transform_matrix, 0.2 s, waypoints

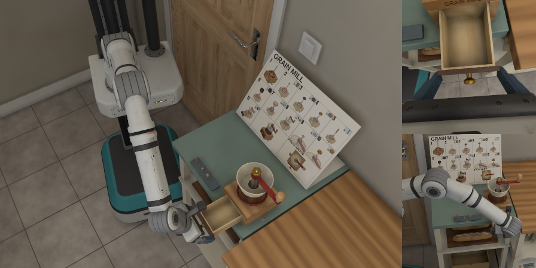R 709 126 31, -14 53 -84, 97 23 -1, 103. Base. Camera 1183 -17 1224, -56 17 -81, 28 96 0
matrix: -0.188 0.973 -0.136 0.709 0.817 0.232 0.528 0.126 0.546 -0.011 -0.838 0.031; gripper: 0.103
base: 0.000 0.000 0.000

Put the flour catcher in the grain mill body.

matrix: -0.212 0.966 -0.147 0.709 0.822 0.257 0.509 0.130 0.529 -0.013 -0.848 0.034; gripper: 0.094
